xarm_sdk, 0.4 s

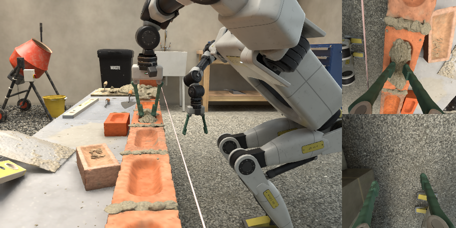R 320 -483 396, 0 0 -100, -98 -17 0, 124. L 601 200 669, 0 -10 -100, 100 0 0, 22. Camera 592 1157 878, -7 -97 -22, -100 7 1
right.set_servo_cartesian([320.2, -483.3, 396.2, 179.9, 0.2, -80.0])
right.set_gripper_position(850)
left.set_servo_cartesian([601.1, 199.6, 669.0, 179.7, 5.6, 90.0])
left.set_gripper_position(150)

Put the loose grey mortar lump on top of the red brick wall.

right.set_servo_cartesian([320.2, -483.5, 396.0, 179.9, 0.2, -80.0])
left.set_servo_cartesian([600.2, 199.8, 666.5, 180.0, 5.7, 89.9])
left.set_gripper_position(8)
